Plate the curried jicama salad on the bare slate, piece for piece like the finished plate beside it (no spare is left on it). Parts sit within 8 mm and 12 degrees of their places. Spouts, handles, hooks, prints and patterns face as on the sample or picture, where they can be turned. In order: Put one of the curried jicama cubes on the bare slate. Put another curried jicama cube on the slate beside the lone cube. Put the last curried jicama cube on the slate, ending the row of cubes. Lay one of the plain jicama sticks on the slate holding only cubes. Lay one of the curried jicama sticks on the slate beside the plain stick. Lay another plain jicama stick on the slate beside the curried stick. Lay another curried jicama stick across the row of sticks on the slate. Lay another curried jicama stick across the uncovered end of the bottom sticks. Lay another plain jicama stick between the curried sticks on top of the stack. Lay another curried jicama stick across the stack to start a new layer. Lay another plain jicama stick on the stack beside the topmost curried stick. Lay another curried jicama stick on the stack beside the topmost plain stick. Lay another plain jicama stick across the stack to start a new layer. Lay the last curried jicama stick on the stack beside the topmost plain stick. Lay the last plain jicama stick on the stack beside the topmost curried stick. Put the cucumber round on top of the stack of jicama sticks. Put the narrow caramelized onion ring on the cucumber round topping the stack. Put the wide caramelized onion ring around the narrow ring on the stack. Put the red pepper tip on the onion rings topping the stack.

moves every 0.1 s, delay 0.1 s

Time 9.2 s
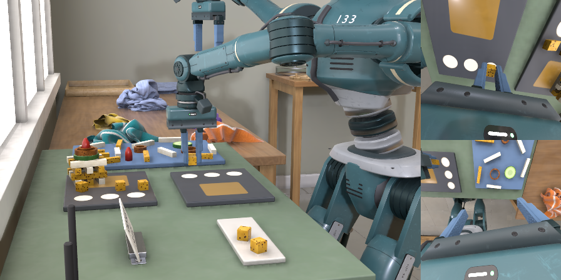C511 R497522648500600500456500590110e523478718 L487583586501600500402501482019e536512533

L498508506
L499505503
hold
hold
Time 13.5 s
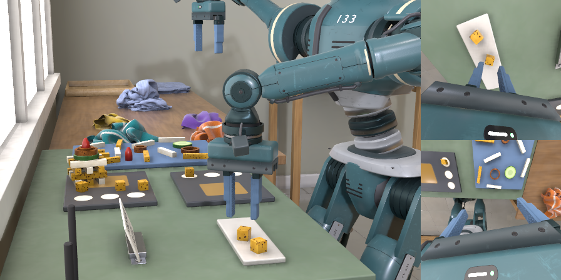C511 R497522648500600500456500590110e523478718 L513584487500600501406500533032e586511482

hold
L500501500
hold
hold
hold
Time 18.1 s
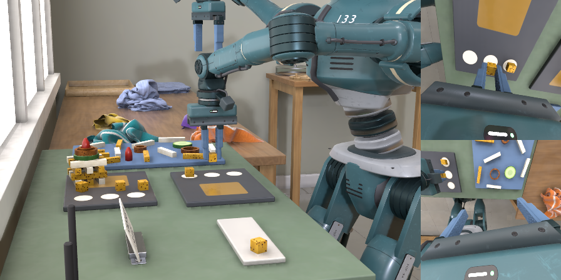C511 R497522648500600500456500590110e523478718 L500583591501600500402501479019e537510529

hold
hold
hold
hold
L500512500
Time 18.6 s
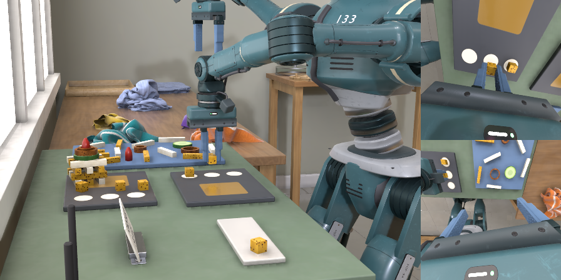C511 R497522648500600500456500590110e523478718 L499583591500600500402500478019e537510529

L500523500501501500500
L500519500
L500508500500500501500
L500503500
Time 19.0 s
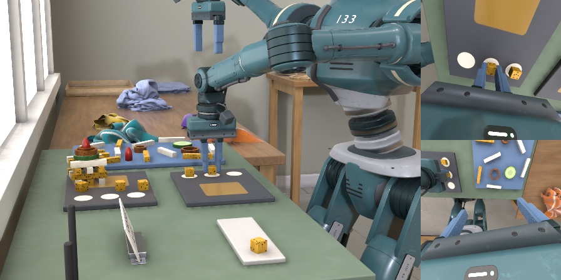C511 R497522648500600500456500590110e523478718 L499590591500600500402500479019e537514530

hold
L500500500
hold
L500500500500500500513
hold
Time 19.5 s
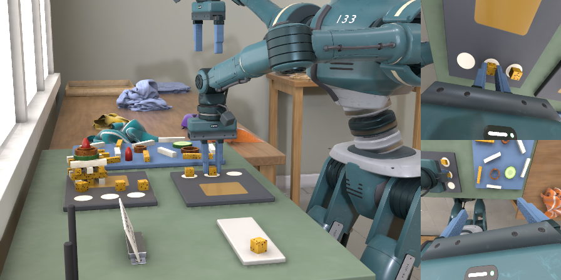C511 R497522648500600500456500590110e523478718 L499591591500600500402500479024e537514530

hold
hold
L500498500
L500489500
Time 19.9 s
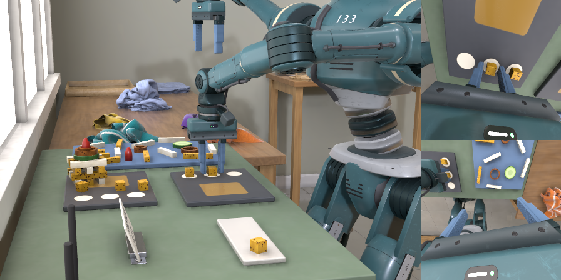C511 R497522648500600500456500590110e523478718 L499590591500600500402500479032e537514530

L500480496
L503478482500498500500
L506480466500497500500
L507487455500496499500
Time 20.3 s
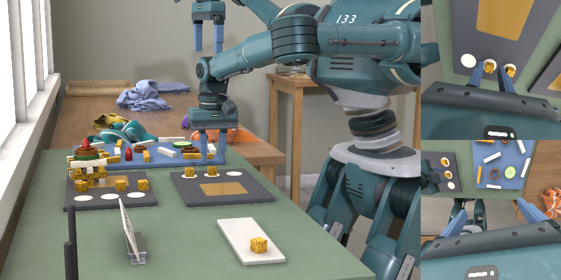C511 R497523648500600500456500590110e523478718 L501582584499600500403499477032e540509522

L508494451500496499500
L508498451500496500500
L508499450500496500500
L508500450500496499500
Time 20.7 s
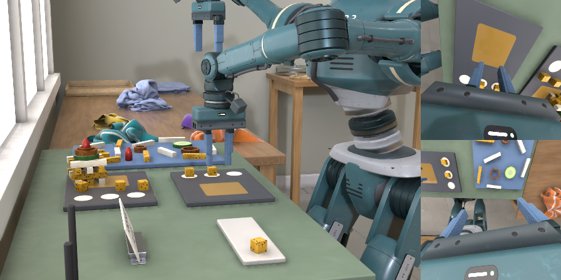C511 R497522648500600500456500590110e523478718 L504580562499600501404500471032e551507506

L508500450499496499500e528496471
L508500450499496500500e529494474
L508500450500496500500
L508500451500496500500
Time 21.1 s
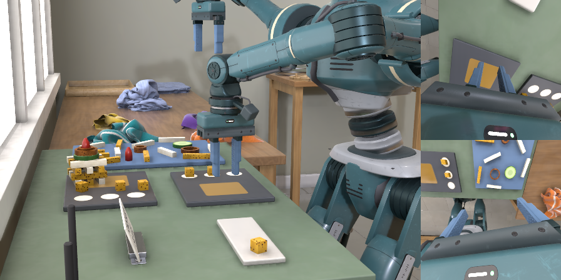C511 R497523648500600500456500590110e523479718 L508580541500600500406500465032e563506494

L508500450500496500500
L508501450500496500500
L508500450500496500500
L508500451499497499500
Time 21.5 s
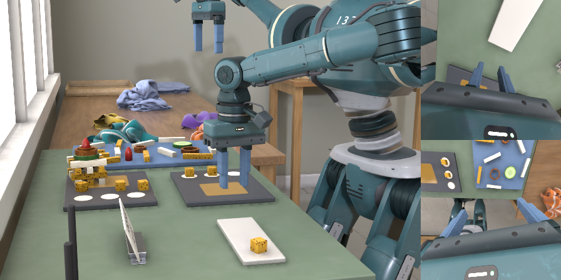C511 R497522648500600500456500590110e523479718 L511580519499600501408500460032e576507486

L508500451499497499500e523498490
L508500450500496500500
L508500450500496500500
L508502450499496500500
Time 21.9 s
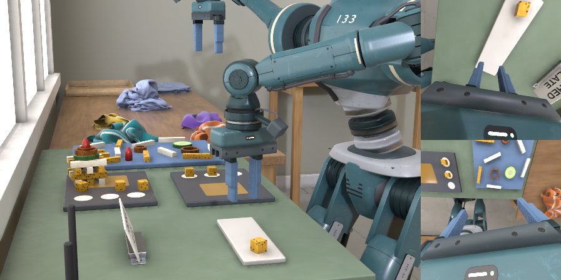C511 R497522648500600500456500590110e523478718 L515580497500600501411500455032e586507482

L507502451499496500500
L507505455500496500500
L506508461500496500500
L504510472500497500500
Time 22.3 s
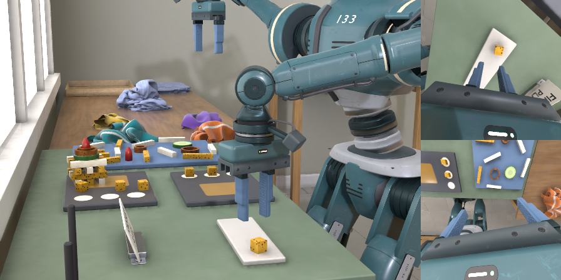C511 R497522648500600500456500590110e523478718 L518582478500600501414500450032e591509481

L503510484499497500500
L501507493
L500504498
L499502500
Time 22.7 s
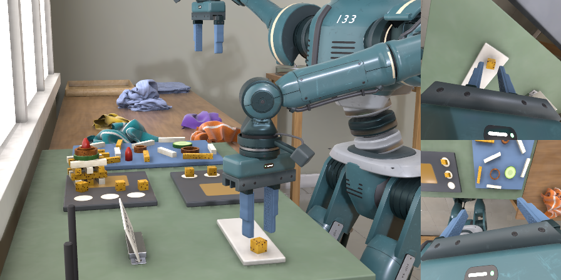C511 R497522648500600500456500590110e523478718 L518585473500600500415500447032e591511480

L500501500
hold
hold
L500508500500497500500
L499515500500494500500
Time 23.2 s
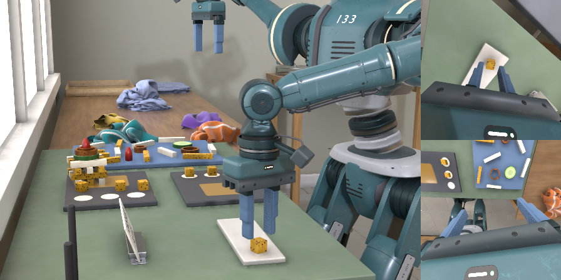C511 R497522648500600500456500590110e523478718 L518585473500600500415500447032e590512481

L499514500500495500500
L500508500
hold
L500501500
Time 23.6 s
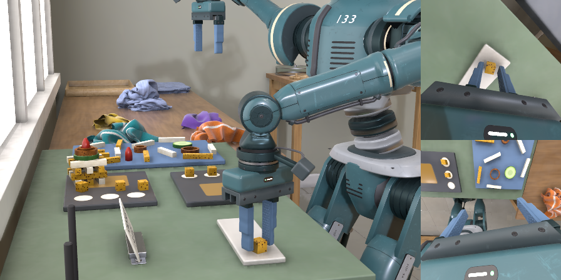C511 R497522648500600500456500590110e523478718 L518591473500600500418500442032e590513481

hold
hold
L500500500500500500497
L500500500500500500496
L500500500500500500497
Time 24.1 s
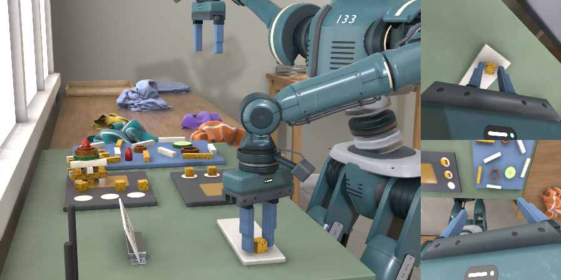C511 R497522648500600500456500590110e523478718 L518591473500600500418500442028e589513481

hold
L500500500500500500497
hold
L500500500500500500497
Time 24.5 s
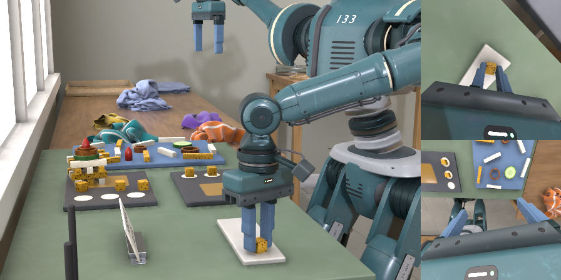C511 R497522648500600500456500590110e523478718 L518591473500600500418500442023e589513481

hold
L500498501500500500497
Re500500500 L500491504500501500500e502492500
L500483509500503500500
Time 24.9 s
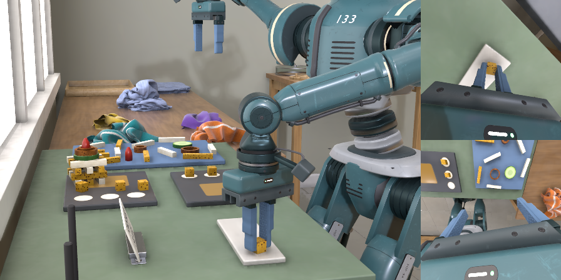C511 R497522648500600500456500590110e523478718 L518590474500600500418500442019e590512481

L499481524501504500500
L498484539501504500500
L498489549500504500500
L497493554500505500500
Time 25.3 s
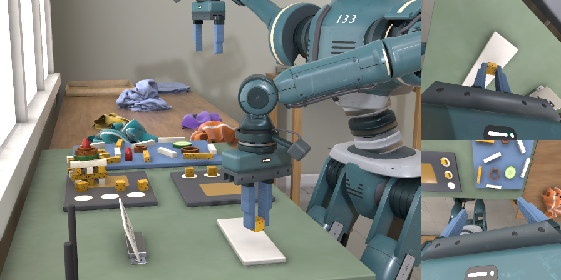C511 R497522648500600500456500590110e523478718 L518583486500600500415500447019e590509481

L497496556500505500500
L497497557500505500500e482495506
L498498557500505500500e478494508
L498498556501504500500e476494510
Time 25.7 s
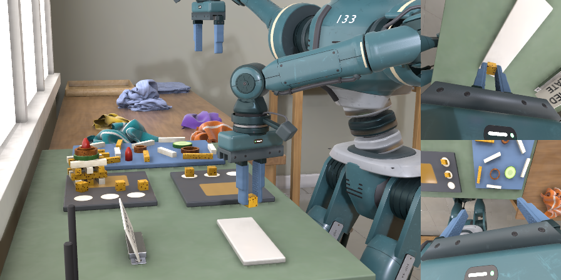C511 R497522648500600500456500590110e523478718 L517581510500600499411499454019e582507483

L498498556501504500500
L498497556500505500500
L497497556500505500500
L497498556501505500500
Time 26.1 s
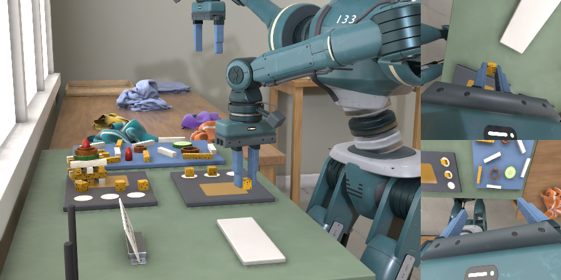C511 R497522648500600500456500590110e523478718 L516580535499600499408499460019e570505490

L497498556501505500500
L498498556500505500500
L498498556500504500500e466497531
L497497556501504500500
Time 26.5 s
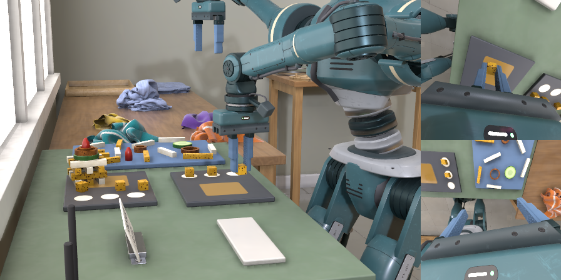C511 R497522648500600500456500590110e523478718 L515579559500600500406500467019e555505502

L497498556501505500500
L497500555500505500500
L497503549500505500500
L498506541500505500500
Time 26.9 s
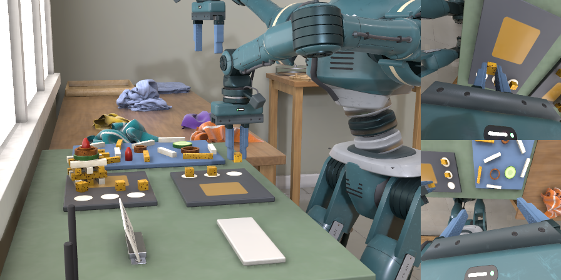C511 R497522648500600500456500590110e523478718 L513579583500600500404500473019e542506519

L499508529501504500500
L499509517501503500500
L500508507
L500505502
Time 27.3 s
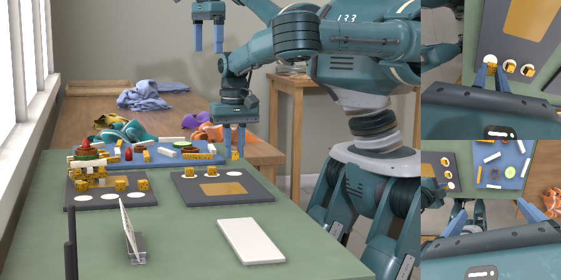C511 R497522648500600500456500590110e523478718 L513582594500600500402500479019e538509526

hold
hold
hold
L500512499
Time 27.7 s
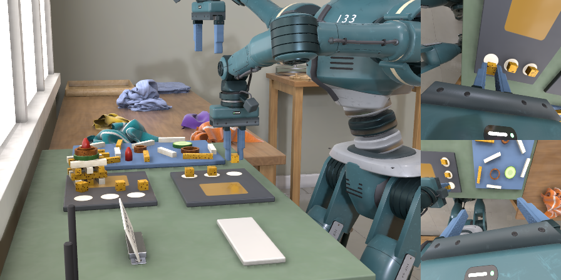C511 R497522648500600500456500590110e523478718 L513583594500600500402500479019e538509526

L500522499
L500519500
L500509500
L500503501
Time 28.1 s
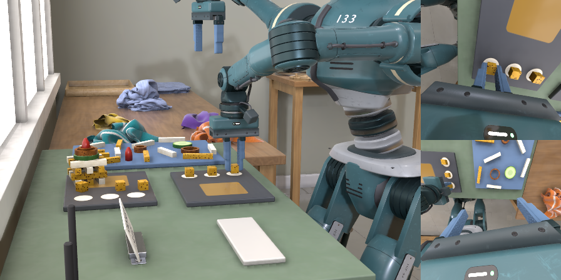C511 R497522648500600500456500590110e523478718 L513590594500600500402500479019e538513527

hold
L500500500
hold
L500500500500500501531
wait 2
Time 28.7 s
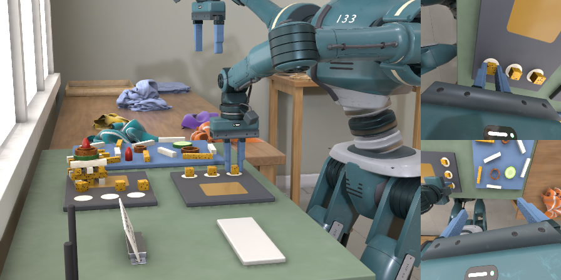C511 R497522648500600500456500590110e523478718 L513590594499600500402500479025e538513527

hold
hold
hold
L500498500
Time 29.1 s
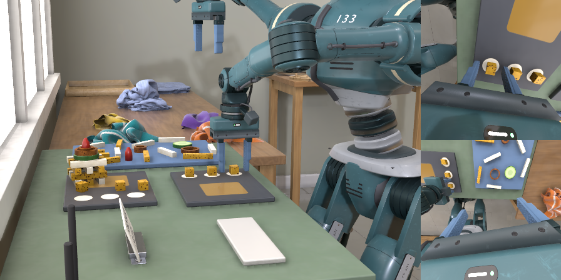C511 R497522648500600500456500590110e523478718 L513590594499600500402499479050e538513527

L500489500
L502479497
L508474486
L515473472
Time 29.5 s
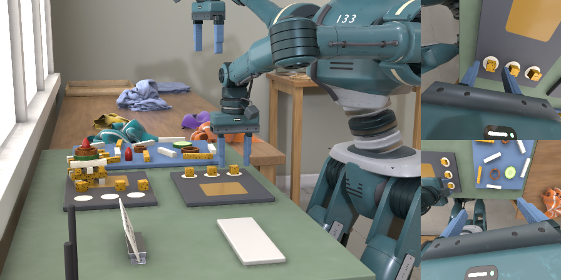C511 R497522648500600500456500590110e523478718 L513584593499600500402499479050e540509523

L521475462e523479462
L524480457e528482460
L526484455e533487459
L526485454e538490459
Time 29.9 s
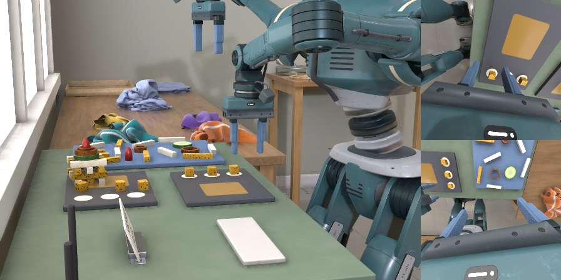C511 R497522648500600500456500590110e523478718 L523575577499600501402499479050e552501506

L526486453e543490461
L526486453
L527486453
L527486453
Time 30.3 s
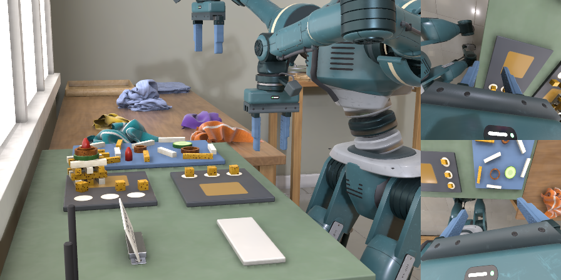C511 R497523648500600500456500590110e523478718 L534568556499600501402499479050e572498489

L526487453499500499500
L526487454
L526486453e564502485
L526486453
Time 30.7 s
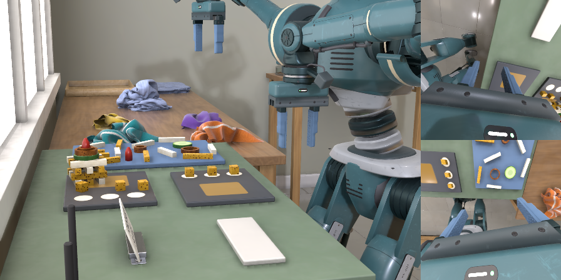C511 R497522648500600500456500590110e523478718 L545562536499600500402499479050e599499480

L526487453
L525488453
L523492457
L520498463
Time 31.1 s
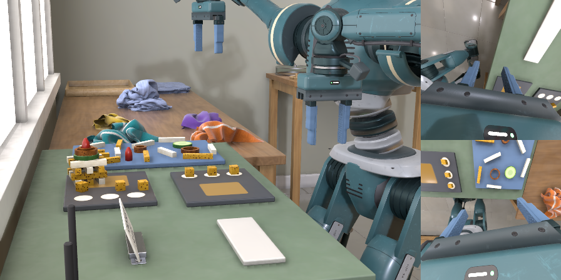C511 R497522648500600500456500590110e523478718 L556557517499600500402499479050e625505480

L514504473
L508508484
L503506493
hold
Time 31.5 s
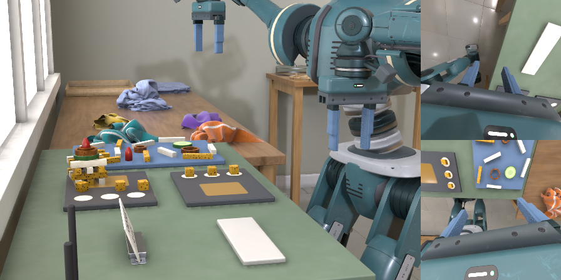C511 R497522648500600500456500590110e523478718 L562559507500600500402500479050e633509481

L500500500
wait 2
R499500500
R497500502499501500500
R494500503498503500500
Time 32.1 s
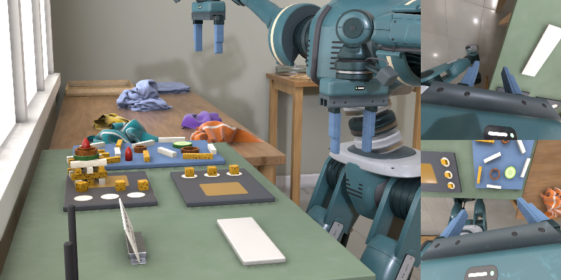C511 R496522648500600500456500590110e523479718 L562559507500600500402500479050e633509481

R491500505496504500500e503508506
R488500507495506500500e505509507
R486501508494507500500e504512508
R483503510494507499500e503515509
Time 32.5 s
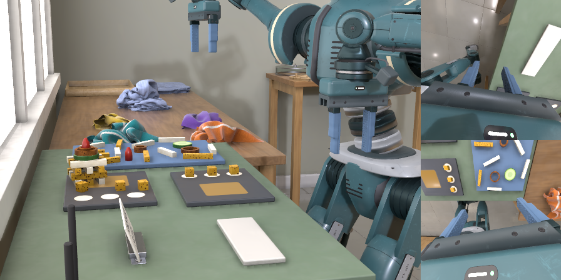C511 R492523651500600494462506592110e525483721 L562559507500600500402500479050e633509481

R480505512493508499500e503518509
R478506512492509499500e502522509
R477508512492509499500e500524508
R477512512492508498500e498527507
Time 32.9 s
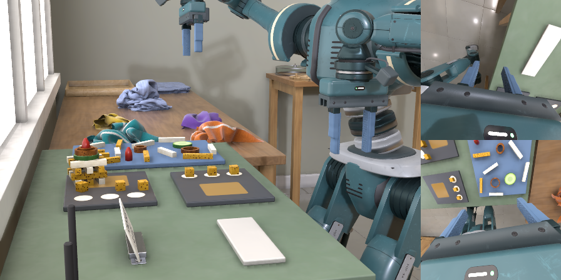C511 R484525656500598482474517595110e525492725 L562559507500600500402500479050e633509481

R476516511492508497500e496527505
R475519509493508497500e494528503
R475522506493507497500e491528500
R475525502494505496500e488528497
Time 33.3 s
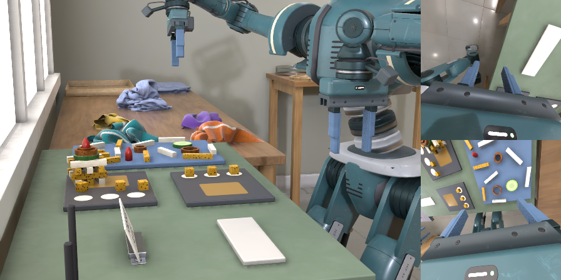C511 R473532660502596471486529595110e523505726 L562559507500600500402500479050e633509481

R475528498495504496500
R476530495497503496500
R477530491498501496500e479528487
R478529486500500497500e479513486
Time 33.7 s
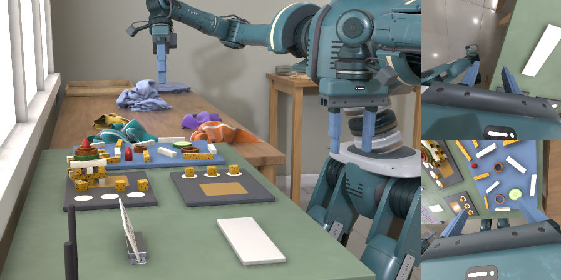C511 R463545659506593464493536593110e515518722 L562559507500600500402500479050e633509481

R478526483502499498500e479507484
R480525482503498499500e477507481
R481523482505497499500e477505479
R481520482506497500500e478503478
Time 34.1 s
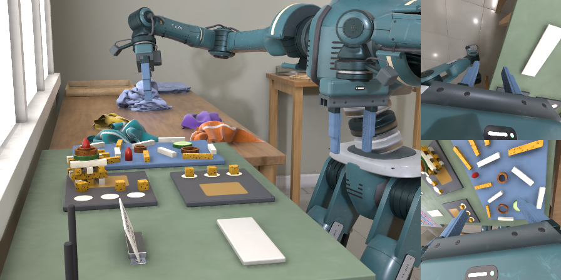C511 R454556651510594467492534594110e505520714 L562559507500600500402500479050e633509481

R482517483507497501500e479498478
R483514485508497502500e481494479
R483509488509496503500e483494479
R483506490509496504500e485493480
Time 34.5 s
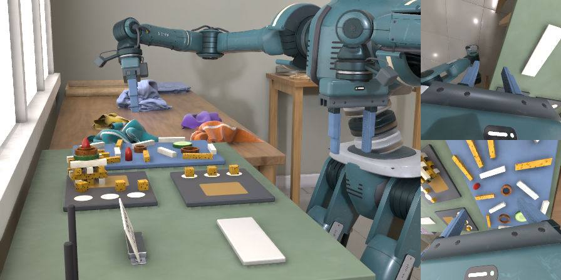C511 R446563645510597479487523597110e496519704 L562559507500600500402500479050e633509481

R484504493509497504500e487491482
R485501495508498504500e490490485
R487499496507498504500e491488487
R488498498506499504500e493490489
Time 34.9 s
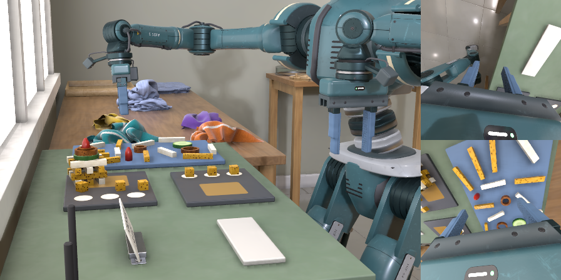C511 R439564642505600492482509598110e491514697 L562559507500600500402500479050e633509481

R490498499506499504500e494493491
R493497500504499503500e496494492
R495498500503499502500e498495495
hold
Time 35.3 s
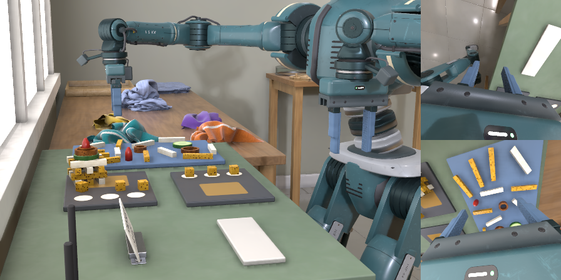C511 R435562641501600499480501598110e489512693 L562559507500600500402500479050e633509481

hold
hold
R500511500500500500482
R500523500
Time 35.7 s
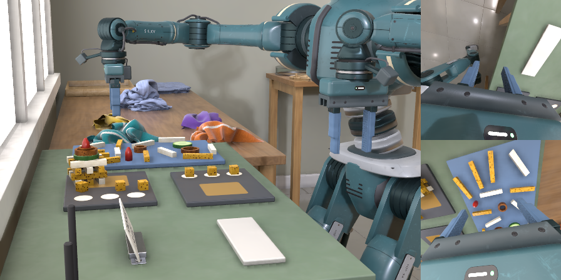C511 R435563641500600500479500598110e489512693 L562559507500600500402500479050e633509481

R500532501
R500536501499500500500
R500531502
R499521501
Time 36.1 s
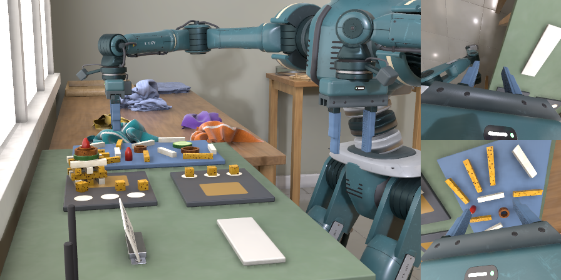C511 R435577642500600500479500598092e489517694 L562559507500600500402500479050e633509481

R500511500
R500505500
hold
R500500500
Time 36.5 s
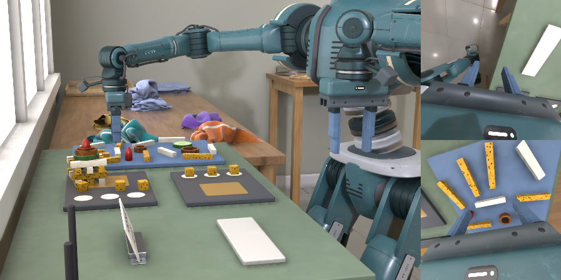C511 R434581642500600500479500598092e489518693 L562559507500600500402500479050e633509481

hold
hold
R502504498
R503508497
R503512498
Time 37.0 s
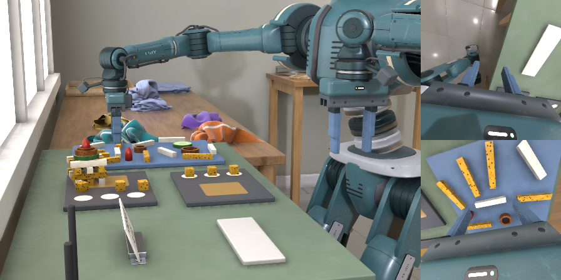C511 R435583641500600499479500598092e489519693 L562559507500600500402500479050e633509481

R501514499
R500516500
R500516500
R500512500
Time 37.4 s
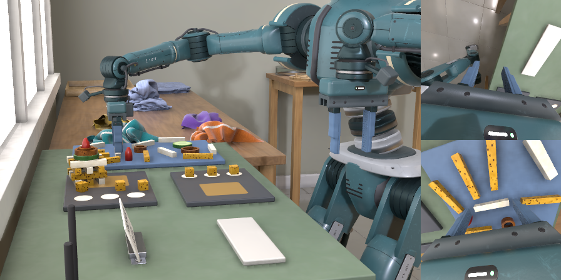C511 R435589641500600500479500598092e489521693 L562559507500600500402500479050e633509481

R500507500
hold
R500501501
hold
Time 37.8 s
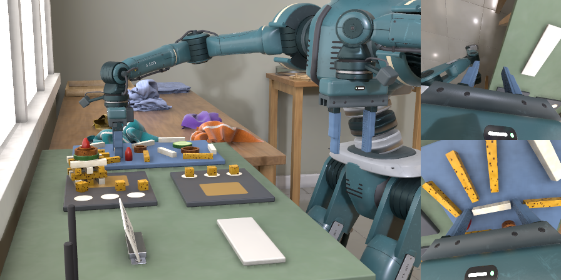C511 R435591641500600499479500598092e489522692 L562559507500600500402500479050e633509481

hold
R500500500500500500497
R500500500500500500496
R500500500500500500497
hold
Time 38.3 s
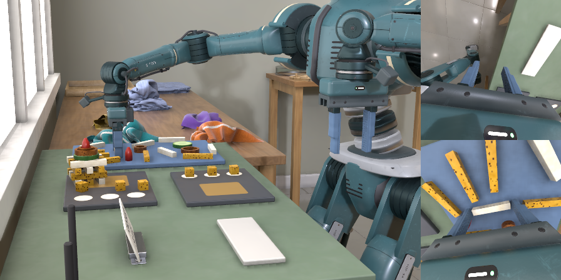C511 R435591641500600499479500598086e489522692 L562559507500600500402500479050e633509481

R500500500500500500497
hold
R500500500500500500497
hold
